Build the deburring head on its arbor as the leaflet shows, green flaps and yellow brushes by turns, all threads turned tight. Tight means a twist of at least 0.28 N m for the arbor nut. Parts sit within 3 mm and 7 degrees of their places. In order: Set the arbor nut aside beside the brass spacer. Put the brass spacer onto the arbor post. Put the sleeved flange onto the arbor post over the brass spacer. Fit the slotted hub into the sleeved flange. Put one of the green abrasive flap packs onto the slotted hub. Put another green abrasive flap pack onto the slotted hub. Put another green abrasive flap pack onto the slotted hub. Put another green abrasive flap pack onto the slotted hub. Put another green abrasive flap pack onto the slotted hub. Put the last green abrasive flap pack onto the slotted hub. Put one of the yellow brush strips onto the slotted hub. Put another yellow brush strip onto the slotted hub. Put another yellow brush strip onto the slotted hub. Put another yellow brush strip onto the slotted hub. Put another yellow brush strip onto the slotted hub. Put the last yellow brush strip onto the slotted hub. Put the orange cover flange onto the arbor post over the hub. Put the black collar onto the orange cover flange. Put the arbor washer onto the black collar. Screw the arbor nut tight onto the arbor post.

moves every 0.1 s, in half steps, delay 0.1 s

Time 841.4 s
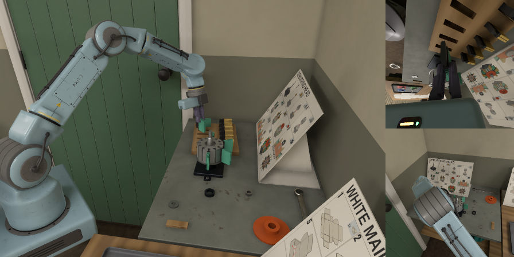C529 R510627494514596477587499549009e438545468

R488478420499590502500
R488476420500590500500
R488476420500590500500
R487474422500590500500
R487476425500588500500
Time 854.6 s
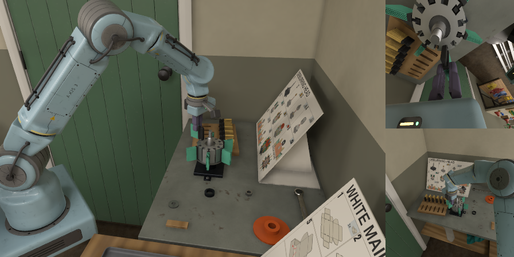C529 R504620467497600504436501423009e455527416

R500508500
R503506500
hold
hold
hold
R500500500
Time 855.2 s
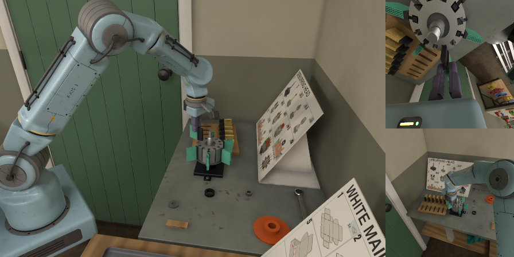C529 R504621467497600503436501423009e456528416

R500494500
R500492500
R500494500
R500496500
R500498500
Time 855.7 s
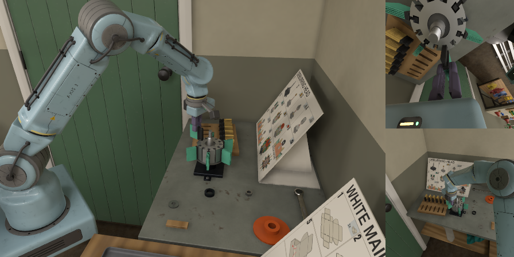C529 R504620467497600504436501423009e455528416

hold
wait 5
R499504502
R499508502
R500508500
R500504500502500501500
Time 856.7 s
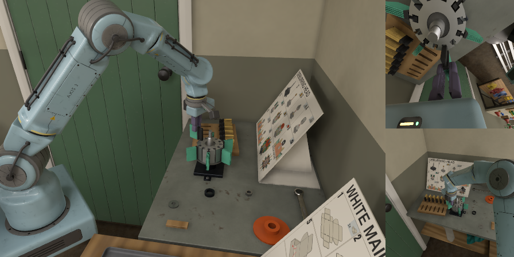C529 R504621467497600504436501423009e455528416

R500502500
hold
hold
hold
R499508502
R500516500
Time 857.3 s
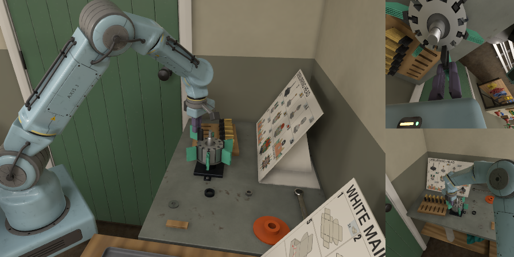C529 R504622467497600504436501423009e456528416

R500530500
R500542500
R500542500
R498534499
R498520499
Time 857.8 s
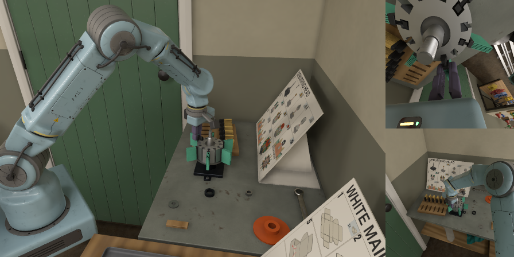C529 R504630467497600504436501423009e459531417

R500510500
R500504500
hold
hold
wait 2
R500502500500500500510
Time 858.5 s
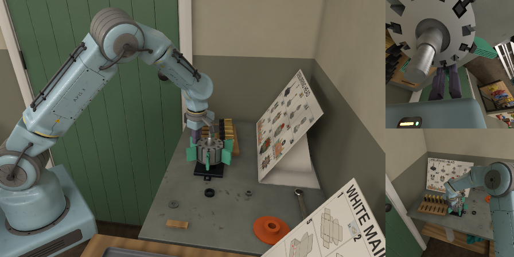C529 R504633467497600504436501423009e460532418

R500502500500500500506
hold
hold
R498498499
R498496496
R498492496
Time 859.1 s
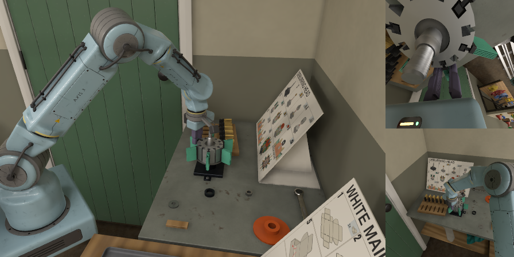C529 R504633467497600504436501423015e460532417

R498488499
R499474502
R502452501500502500500
R505446504498514499500
R514456508497530498500
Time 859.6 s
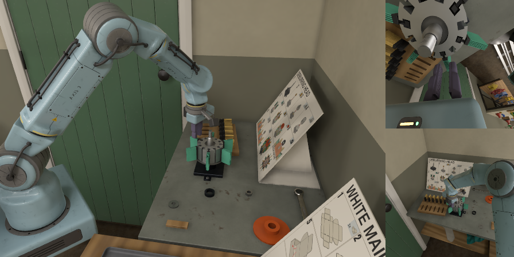C529 R504625466497600504434501425015e458530416

R522474514497548498500
R531492519495566496500
R534506521492576497500
R536510522491580498500
R536508522491580498500
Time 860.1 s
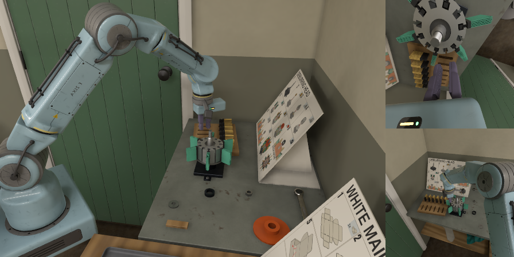C529 R511621471500600500404500470015e456530423

R536510522491580498500
R535510524493582500503
R533510523493580502503
R533508523492580504500
R533510523492580504500
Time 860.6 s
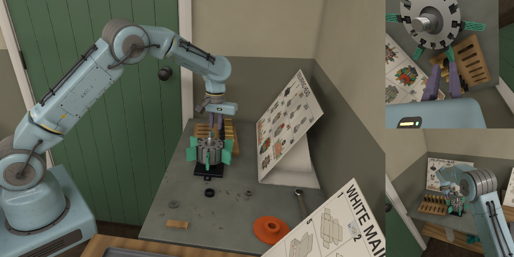C529 R520624477495600493411499545018e460539436

R533510523494578505500
R533510523495580506500
R533510526495580506500
R532510524497578508500
R530518523498572506500
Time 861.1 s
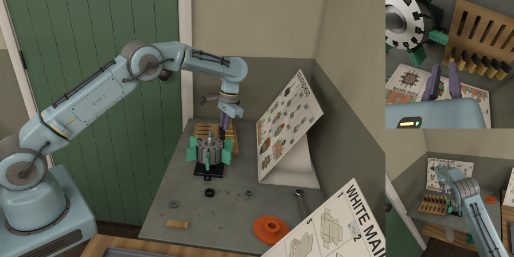C529 R530627483484599495466499594018e468554446

R525530519499560504500
R516538515500540503500
R508544506500520503500
R503538502502508501500
R502524501
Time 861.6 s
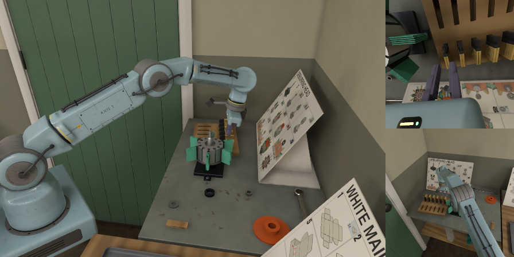C529 R534636486479598502506499600018e473568449

R500508500
hold
hold
R500500500
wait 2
R501504498
R500510497
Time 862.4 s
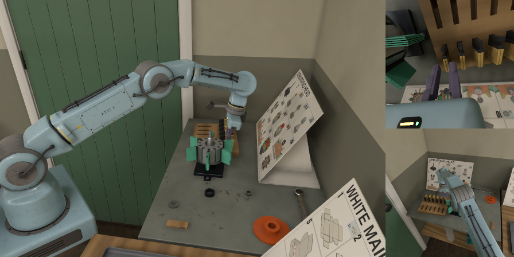C529 R534638486479598503506499600018e474569449

R500520497
R500524497
R500526497
R500520497
R501512498
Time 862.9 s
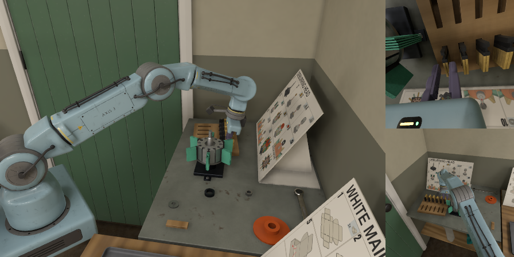C529 R534643486479598503506499600018e475570449

R500506500
R500502500
hold
R500500500500502500482
hold
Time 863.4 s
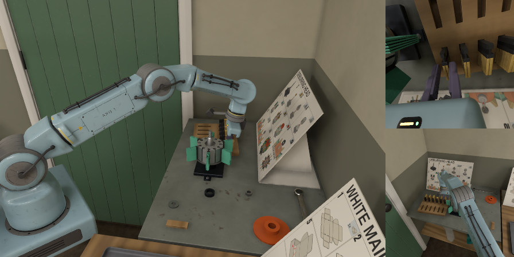C529 R534645486479598503506498600018e475571449

hold
hold
hold
hold
hold
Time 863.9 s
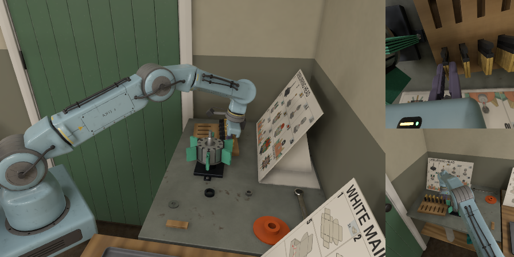C529 R534645486479598503507499600009e475571449

hold
R500492500
R500480500
R500460500
R500442497
